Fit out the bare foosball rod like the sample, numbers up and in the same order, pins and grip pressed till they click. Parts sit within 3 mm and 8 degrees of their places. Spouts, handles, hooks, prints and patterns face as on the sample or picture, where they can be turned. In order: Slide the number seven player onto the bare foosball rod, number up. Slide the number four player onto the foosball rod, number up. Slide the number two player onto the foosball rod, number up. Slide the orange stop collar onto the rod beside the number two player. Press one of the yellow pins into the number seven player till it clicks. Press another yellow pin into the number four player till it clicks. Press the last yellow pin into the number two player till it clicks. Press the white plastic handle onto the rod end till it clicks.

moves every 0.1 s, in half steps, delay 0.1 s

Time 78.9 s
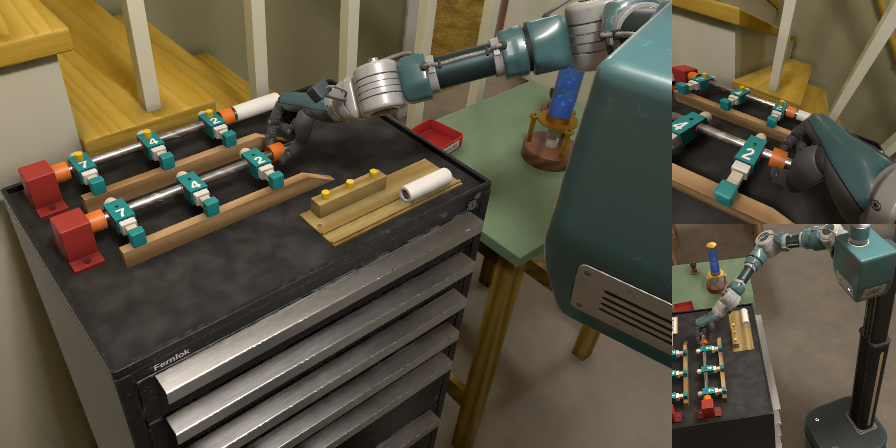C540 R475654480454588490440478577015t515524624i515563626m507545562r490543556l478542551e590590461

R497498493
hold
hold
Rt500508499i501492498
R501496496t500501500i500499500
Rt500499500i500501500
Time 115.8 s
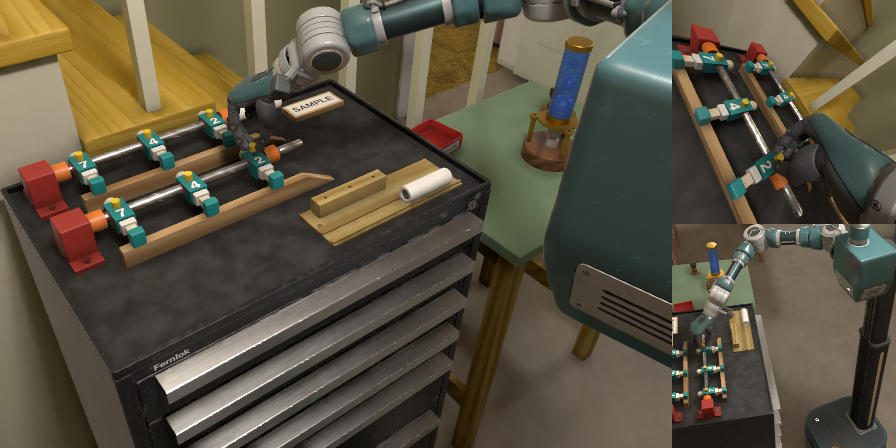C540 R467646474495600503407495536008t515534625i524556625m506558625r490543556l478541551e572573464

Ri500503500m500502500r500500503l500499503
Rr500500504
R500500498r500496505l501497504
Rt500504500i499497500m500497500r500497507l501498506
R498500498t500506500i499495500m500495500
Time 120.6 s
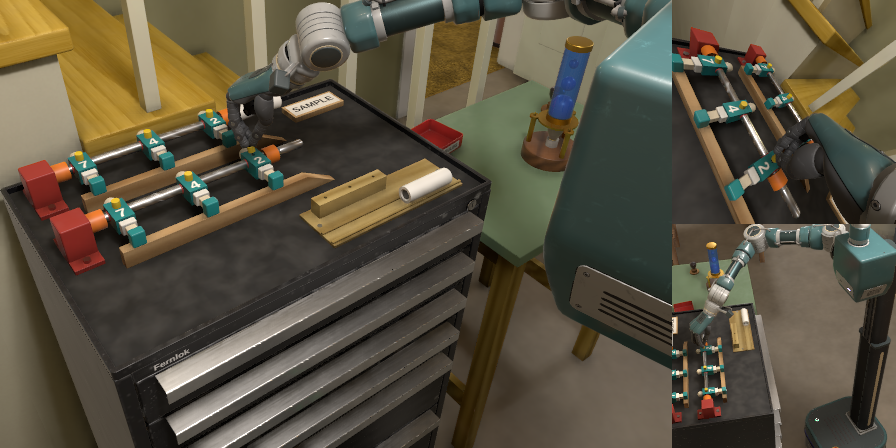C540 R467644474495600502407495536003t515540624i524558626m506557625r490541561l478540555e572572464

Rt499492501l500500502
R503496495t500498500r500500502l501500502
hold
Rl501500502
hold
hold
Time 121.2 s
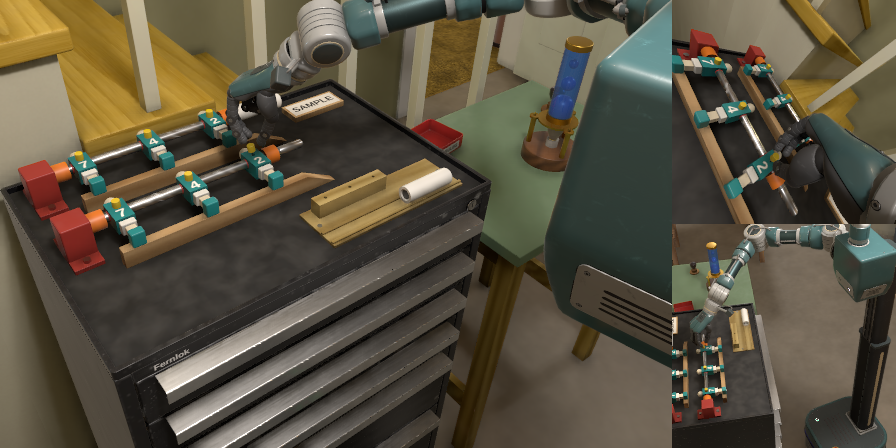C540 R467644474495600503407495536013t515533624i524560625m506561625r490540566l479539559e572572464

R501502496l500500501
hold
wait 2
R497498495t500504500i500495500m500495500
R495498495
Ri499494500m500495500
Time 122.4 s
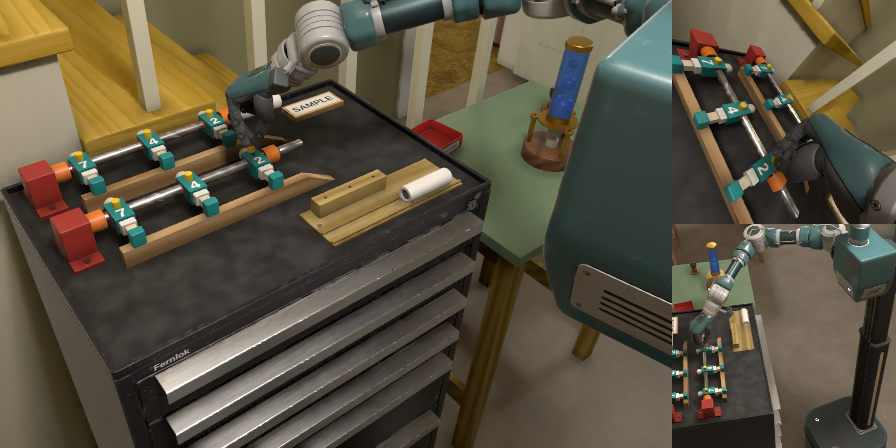C540 R467644474495600503407494536000t515539624i524551626m506551625r490540566l478539559e571572464

R509520498t500506498i499497499m500497499r500500499
R511530496t501512495i498494497m499494497r500500497l501500498
R513540494t502517493i497491497m499492497
R513544494r500500497l501500497
R513544498i497491496r500500497
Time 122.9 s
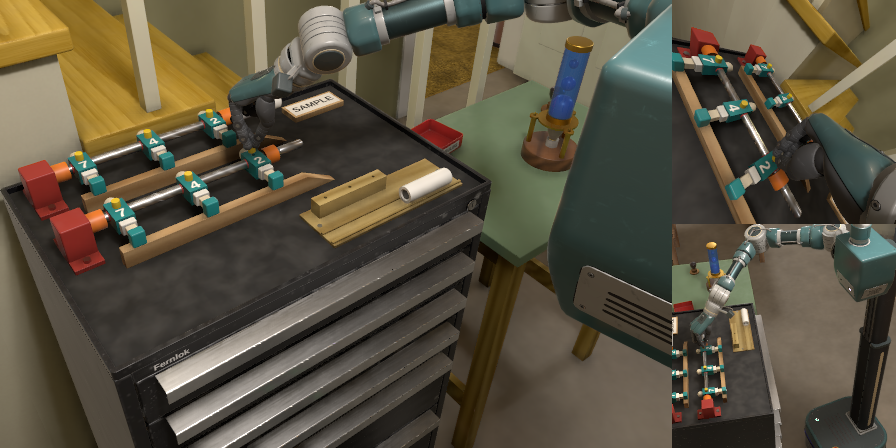C540 R467645474493600503407493536000t515543623i524551626m505549624r490540564l479539558e572573464

Rl501500498
Ri498490496m500494497r500500497l500500498
R507530497
R507528497t502514494i497491496l500500498
R501512496t500503498i498500500m501504500r500501500l501500500e496496499
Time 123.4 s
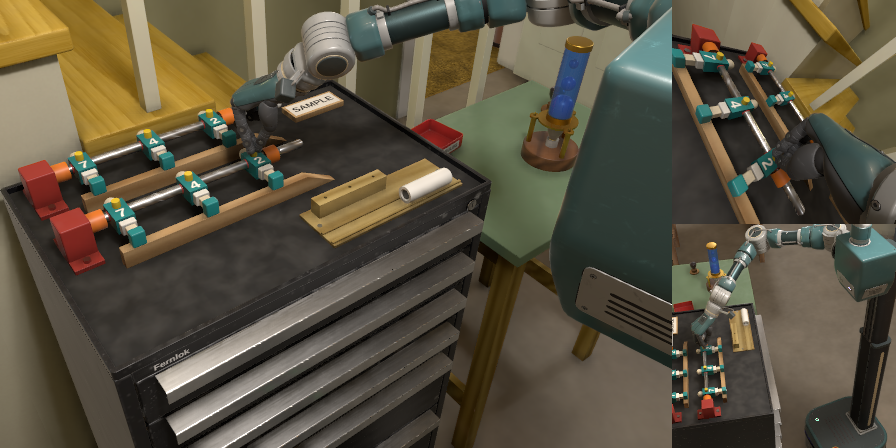C540 R468647474493600503407493536000t516543623i525549625m506548624r490540560l479540554e572574464

R497496495t500484502i500517502m501516502r500500502l500500503e494486501
R496482497t500473502i501528501m501528502r500501505
R501470496t500472501i500528500m500532501
R524464492499504504500t499481499i499519498r500501503l500500502
R553466492498510508500m500509499r500500502
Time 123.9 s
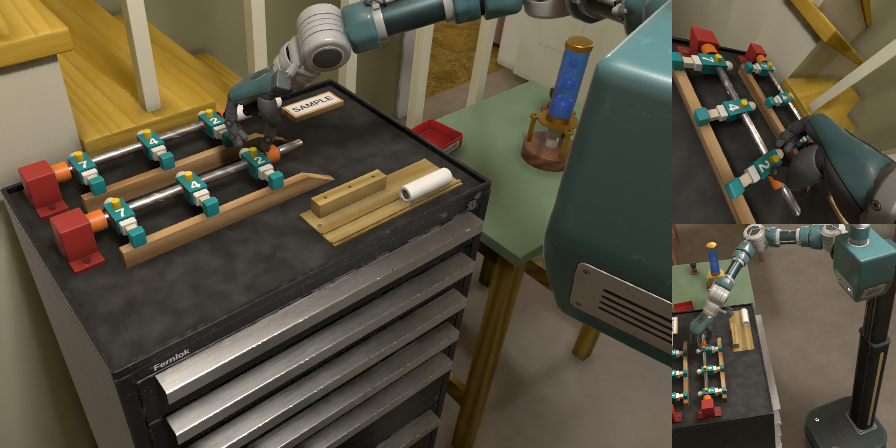C540 R467644474495600502407495536038t516521625i525574627m507574626r490541564l478540557e572571464

R581484492495514513500m500502500l500500502
R600504491493518517500t500499500i500501500r500499501
R606514490491520516500l501500501
R604514490491518516500m500499500
R604516490491518516500
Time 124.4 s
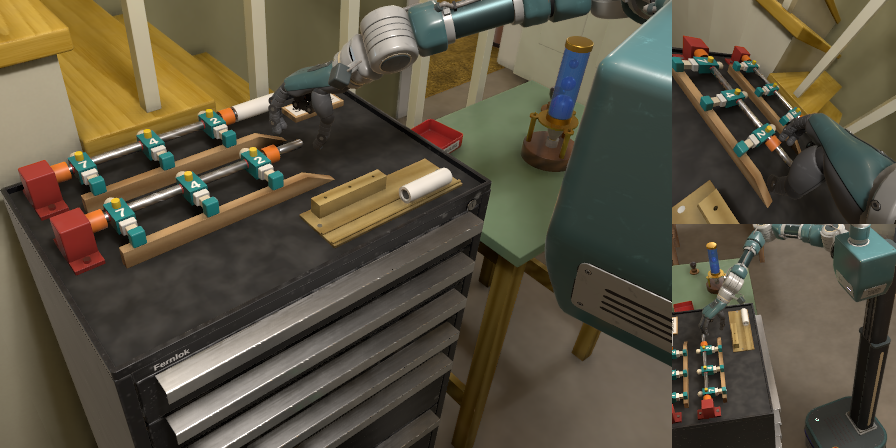C540 R489641472483599499414486549055t515512624i524582625m506582625r490540566l478539559e598573465

R606516490491520516500
R606516490489520516500
R606514490487518516500
R606514490487518516500
R604516490489518516500
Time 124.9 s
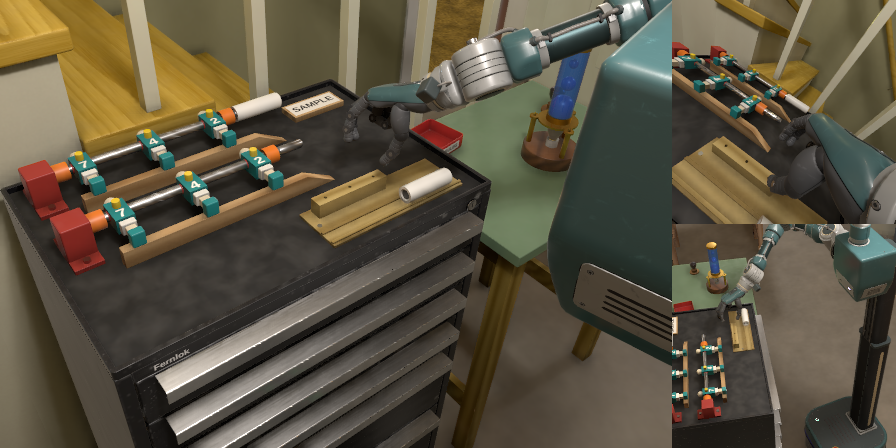C540 R517645471467594494427479565055t515512624i524582625m506582625r490540566l479539560e627571457

R593516492489516514500
R577514493489514512500
R548516493492508509500
R524518494495504503500
R509512498
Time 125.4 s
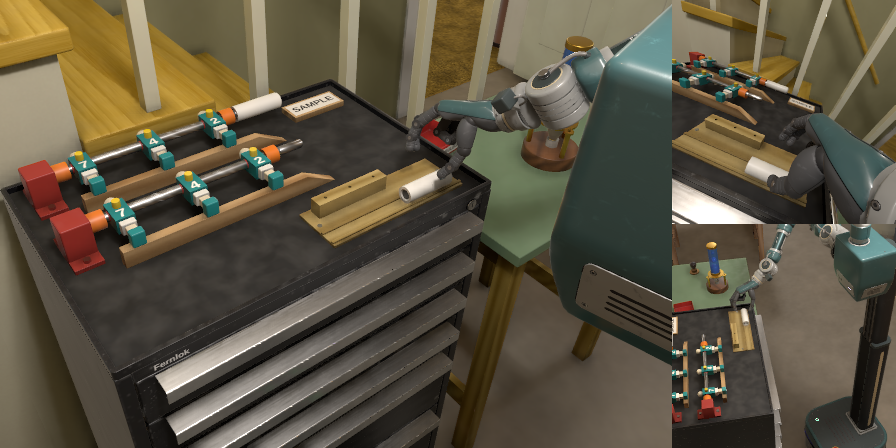C540 R539649469455589490440478577055t515512624i524582625m506582625r490540566l479539560e640561450

hold
hold
hold
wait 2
R496496497
hold
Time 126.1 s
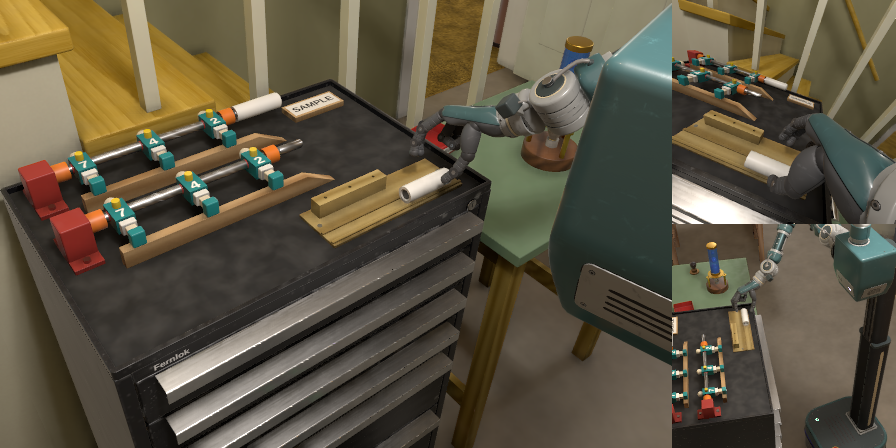C540 R540651469455589490440478577055t515512624i524582625m506582625r490540566l479539560e640562450

hold
hold
R501508496500500502500t500505500i500495500m500495500
R501520496
R499528496t500505500i500495500m500495500
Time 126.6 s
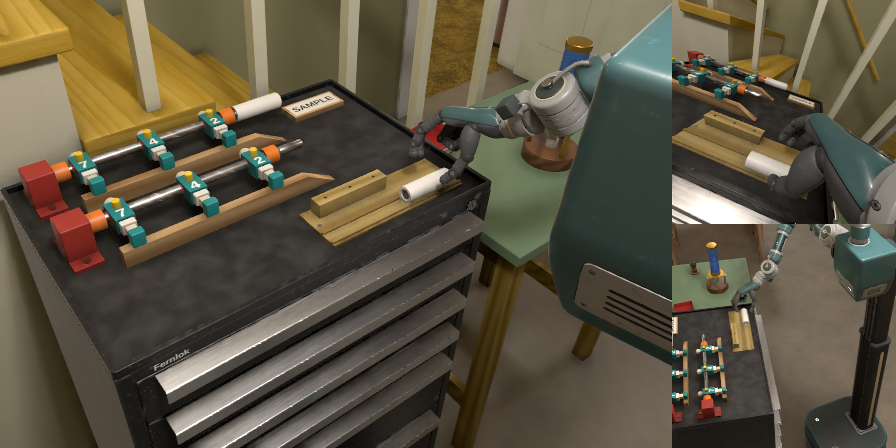C540 R540653469454588490440478577048t515515624i524578625m506578625r490540566l479539560e639563450

R498530498t500504500i500495500m500495500
R500526498t500504500i500495500m500496500
R499522496i500495500m500496500
R499512496t500504500i500495500m500496500
Ri500495500m500496500
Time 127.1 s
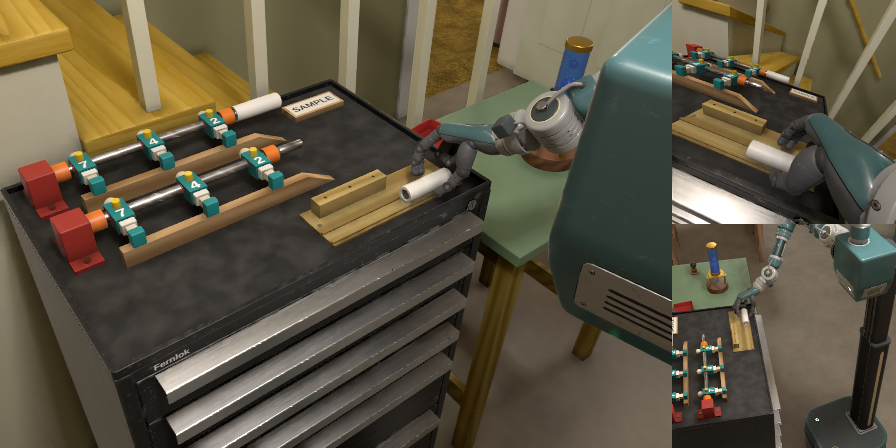C540 R540660469454588490440478577036t515520624i524571625m506572625r490540566l479539560e637567452

Rt500504500i500495500m500496500
Rt500504500i500495500m500496500
Rt500504500i500495500m500496500
Rt500504500i500495500m500496500
Rt500499500i500501500m500496500
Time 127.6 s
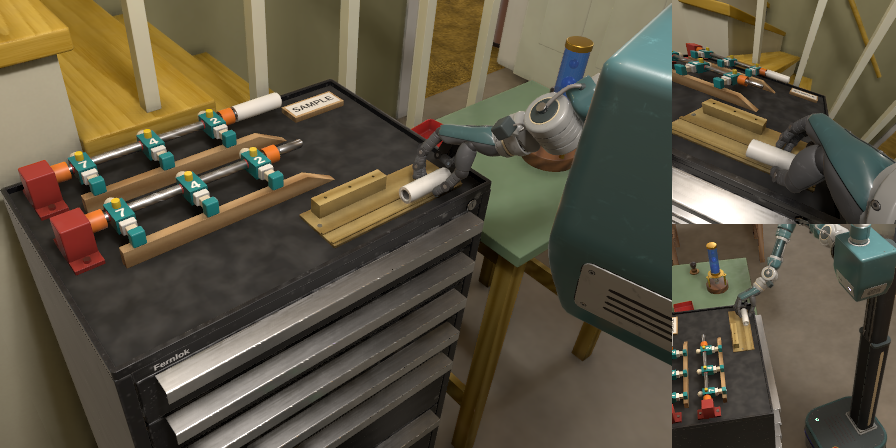C540 R540660469454588490440478577027t515524624i524565626m506566625r490540566l479539560e637567452

Rt500504499i499498499m500499499
Rt501512497i499494498m500497498r500500498l500500498
Rt502519495i499491497m500494497r500500497
R501496496t502519495i499491497m500492497r500500497l500500497
R501484496i499490497r500500497
R496468499r500500497l501501498
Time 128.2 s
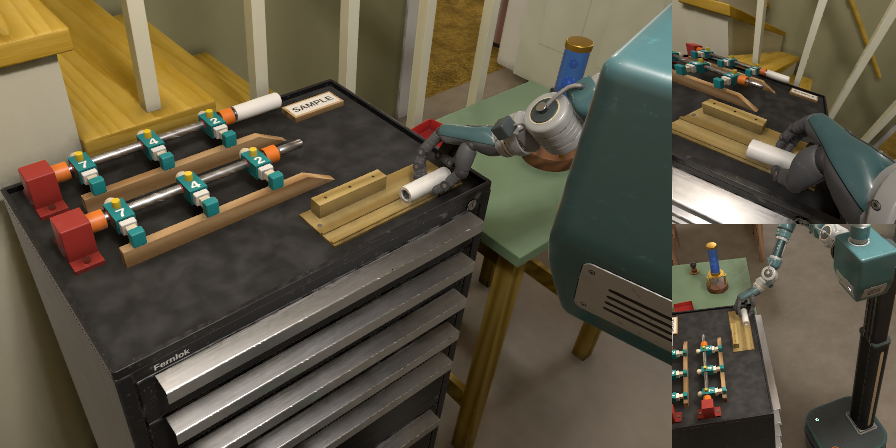C540 R540659469454588489440478577024t515526624i524564625m507565625r490540563l479540557e638566451

R481454513r500500497l501501498
R464450526r500500497l500501498
R440464545
R423486560r500501497l500500498e454532528
R415496567
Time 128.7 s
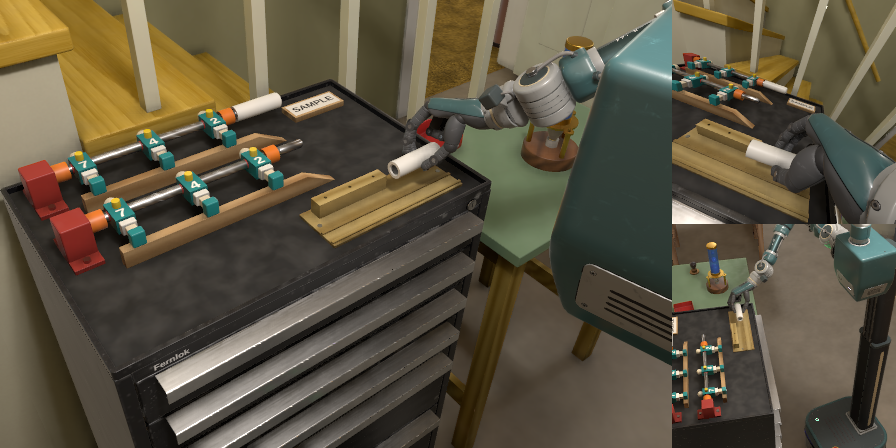C540 R531649476454588489440478577024t515526624i524564625m507565625r490540559l479541554e633568454

R415496567l500501498
R418498563
R418498563r499501499l500501499
R424502556
R432508544
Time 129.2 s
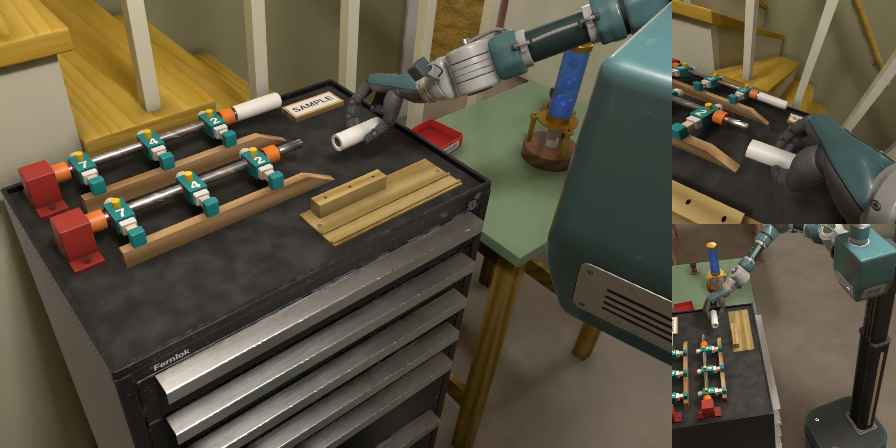C540 R510650493454588489440478577024t515526624i524564625m507565625r490541557l478542552e617573461

R453514519r500502499l500500499
R476518497
R494514491
hold
hold
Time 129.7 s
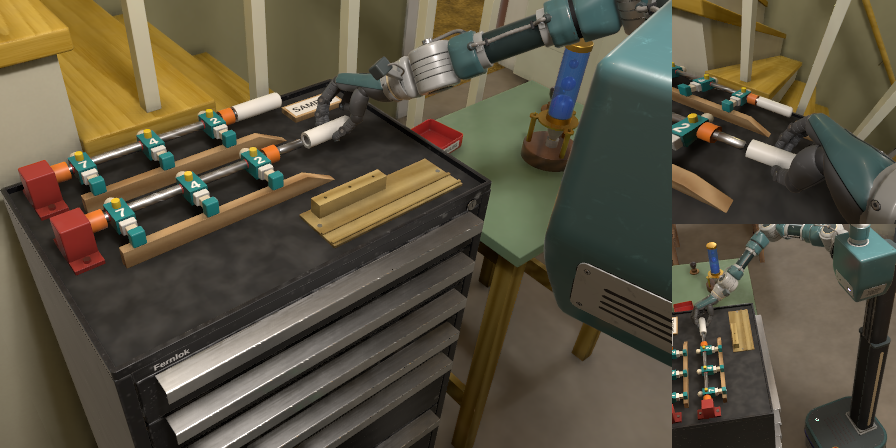C540 R499654499454588490440478577024t515526624i524564625m507565625r490543556l478542551e605577463

hold
hold
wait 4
R498500491500502502500
R493500486500504502500
R489500486e489502502
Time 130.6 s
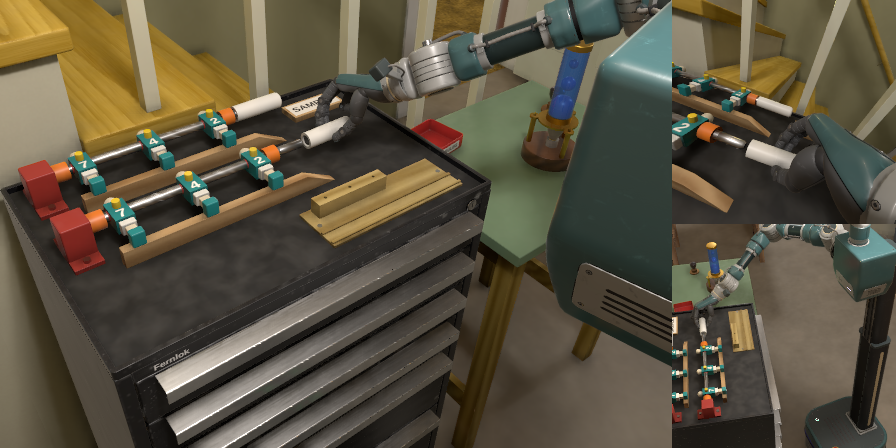C540 R498654498454588490441478577024t515526624i524564625m507565625r490543556l478542551e605578463

R487498485500502500500
R484498487
R488500487
R494498491
hold
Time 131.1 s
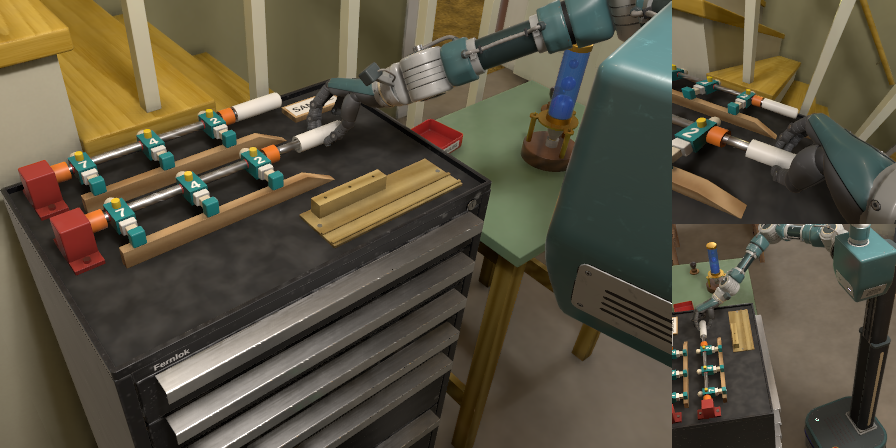C540 R495654495453588490442478579024t515526624i524564625m507565625r490543556l478542551e603579463

hold
hold
R492498490t504528491i497486496m499488496r500500501
R483498484t505535486i497483494m499485493
R478498479i497482494m499484493
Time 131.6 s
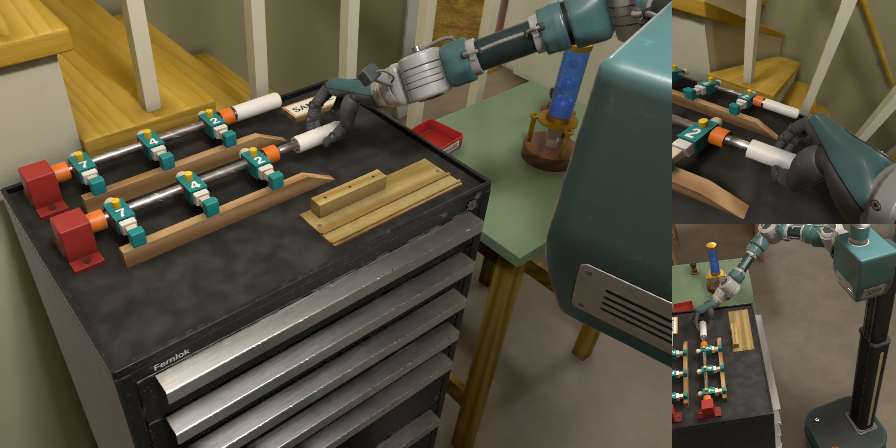C540 R494654495453588490442478579023t515526624i524564625m507565625r490543556l478542551e603579463

R476498477t505535485i497481493m499483492r500500499
R476500479m499483493
R478500479
R481498482
R481498482
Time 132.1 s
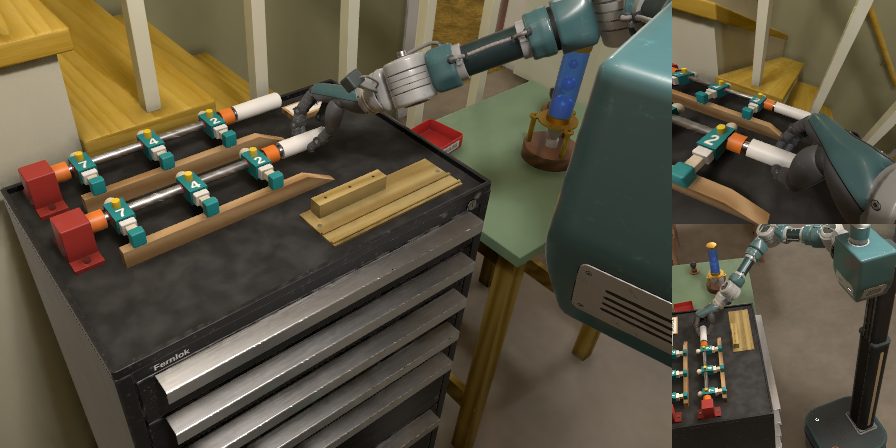C540 R488654490453588490442478579022t515527624i524564625m507565625r490543556l478542551e598581463

R478498479
R474498477
R474500477
Rt506536486
hold
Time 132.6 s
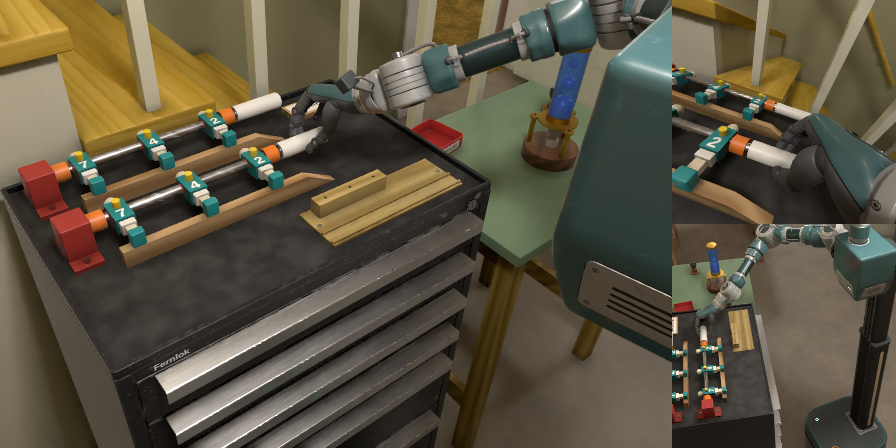C540 R487654489454588492444478580022t513526624i523563625m506564625r490543556l478542551e597582463

R480500480
R482500480t505528491i499486496m499488495
R492500488t502510498i500495499m500496499
R502500498t501500500i500501500m500501500
R504500499t501499500i500501500
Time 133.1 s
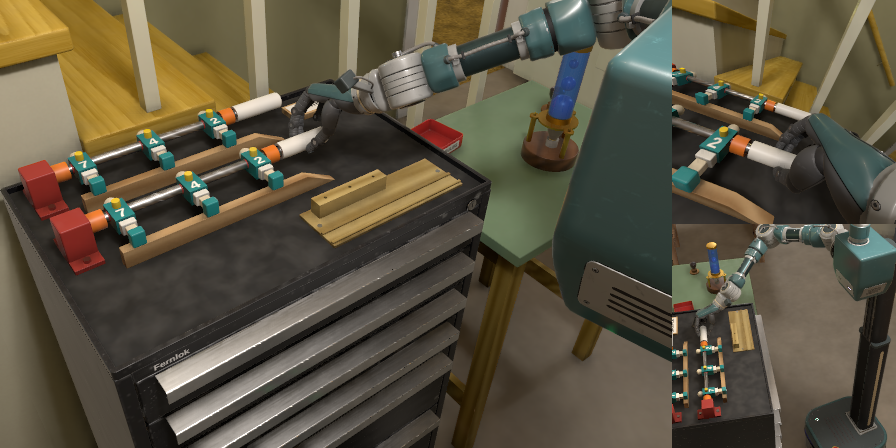C540 R487654489454588491443478579023t512526624i523563625m506564625r490543556l478542551e597582463

Rt501499500i500502500m500502500
R502498498t501499500i500502500m500502500
Rt501496500i500506500m500506500r500499501l500499501
Rt502491500i500512500m500511500r500499502l501497503
R503496496t502487500i500516500m500515500r500498506l500499504
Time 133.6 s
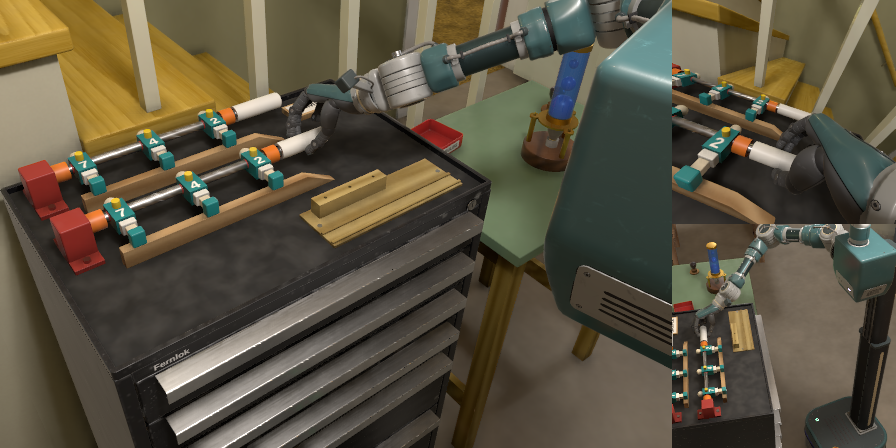C540 R487654489453588490442478578031t512522624i523567625m506568625r490543556l478542551e598581463

R501486496t502489500i500513500m500512500r500499504l501499503
R501472496t501494500m500507500r500497504l501500506
R504452493502500500500m500503500r500498504l501499504e511466506
R509438485504500499500l500500504
R523434466513500498500i501501500
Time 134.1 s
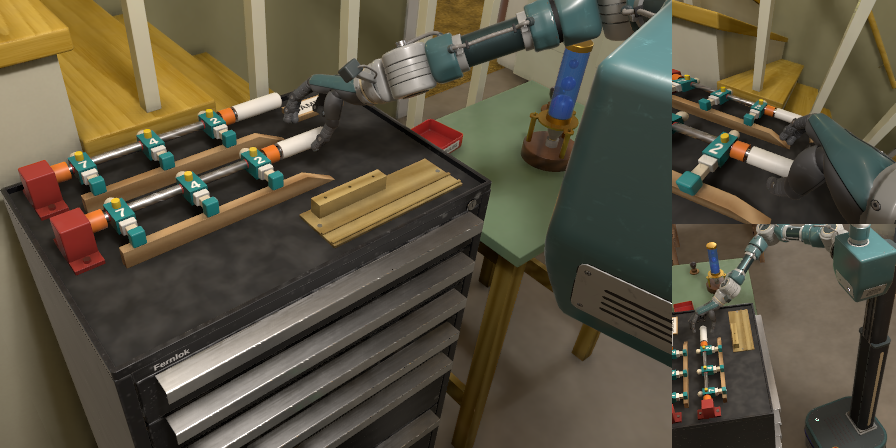C540 R488646489453588491442477578060t514509624i523584625m506584625r490539563l479539558e601575464

R537440446518502500500r500501501l500500501
R540448443520502500500r500501501
R532460449520500500500r500501501
R522474462515500499500
R515484476508500500500r500500501
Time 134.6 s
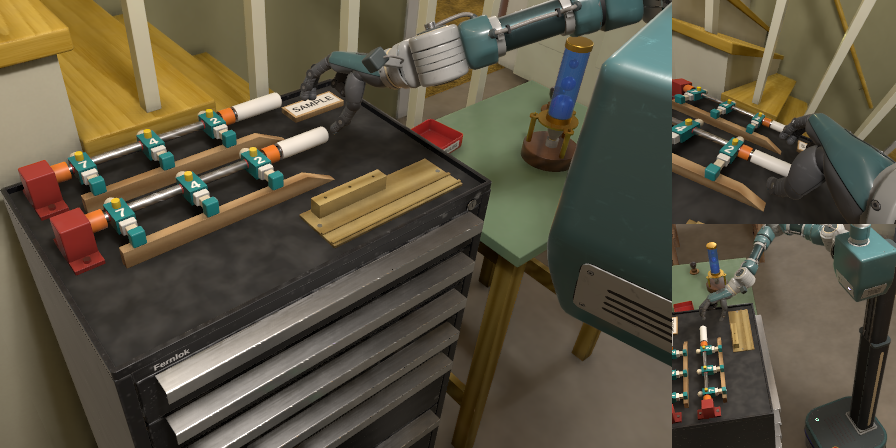C540 R496633478453588505443466575061t514509624i524584625m506584625r490540565l479539559e611573463

R507492487
hold
R501498496
hold
hold
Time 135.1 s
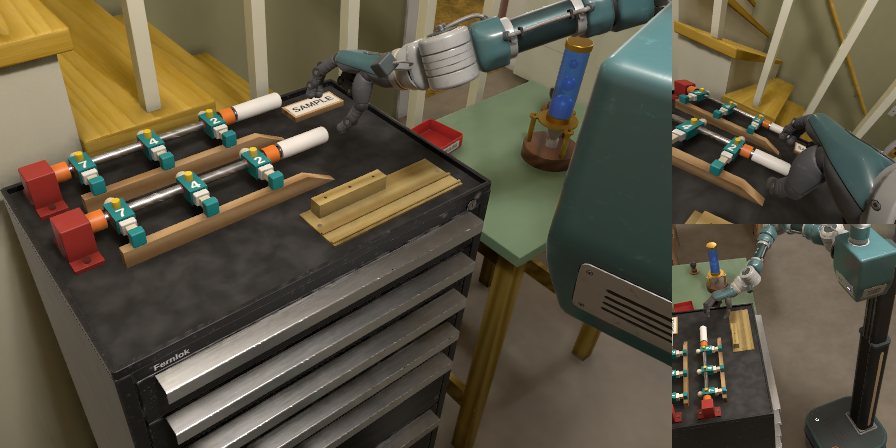C540 R498631476454588508443463573061t514509624i524584625m506584625r490540566l479539560e613572462

hold
hold
hold
hold
hold
